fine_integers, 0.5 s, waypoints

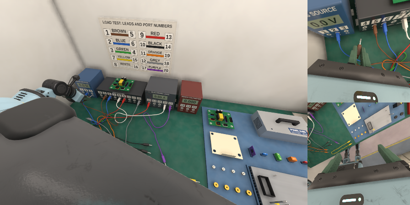R 377 -210 494, 0 0 -100, 0 -100 0, 110. L 391 655 91, 53 12 -84, -9 -98 -19, 11. Base. Head 28 47. Camera 117 37 616, 60 31 -73, 46 -89 0
37722,-21036,49367,31397,18,26,11000,39055,65463,9141,-28604,2134,-8071,1084,0,0,0,4802,8216

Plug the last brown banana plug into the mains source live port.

37740,-21031,49353,31392,19,19,11000,39186,76228,5845,-27320,-2287,-7268,574,-1,2,1,4800,8215
